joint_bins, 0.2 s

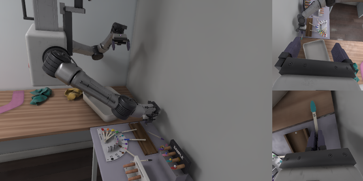R joints 61 29 -86 61 97 -53 -62, 614 -171 844, 5 44 -89, 99 -12 0, 7. L joints 63 30 -30 114 -78 89 -19, 454 84 1307, -4 -80 -60, -100 8 -4, 94. Torso joints 436. Base. Camera 49 -1103 1614, 39 81 -45, 92 -36 14

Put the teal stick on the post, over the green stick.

134 159 118 187 103 144 196 0 129 128 128 128 129 129 128 255 127 128 128 128
